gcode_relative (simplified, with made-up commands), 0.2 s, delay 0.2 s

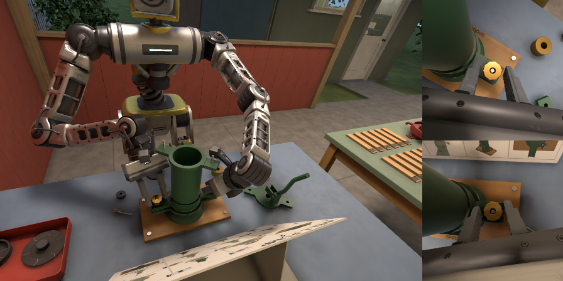R 459 -90 84, 55 16 -82, 29 -96 0, 38. L 465 75 84, -55 -18 -82, -32 95 0, 38. Base. Camera 846 -137 570, -73 36 -58, 37 92 11

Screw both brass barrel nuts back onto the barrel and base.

T1 G91 G1 X-0.3 Y-0.6 Z-0.6 A0.4 B0.1 C22.0 S38.0
T2 G91 G1 X-0.5 Y0.7 Z-0.6 A-0.1 B0.3 C21.6 S38.0
